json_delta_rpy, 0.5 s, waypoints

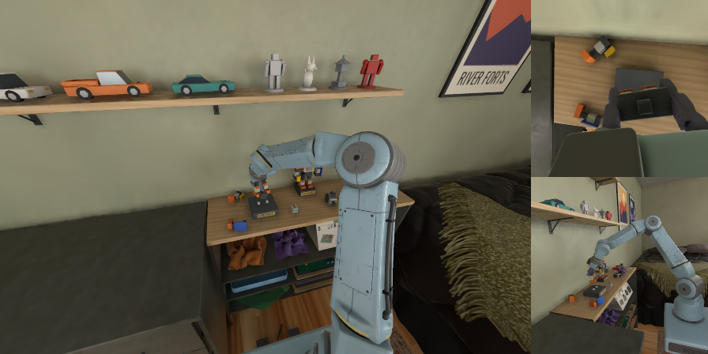R 648 66 154, 55 12 -83, 28 -96 5, 51. Base. Camera 27 163 586, 81 -20 -55, -23 -97 0

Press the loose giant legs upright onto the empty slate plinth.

{"arm": {"position": {"x": 0.3, "y": -12.2, "z": -30.2}, "rotation": {"roll": 3.6, "pitch": -5.0, "yaw": -14.9}, "grip": 0.58}}
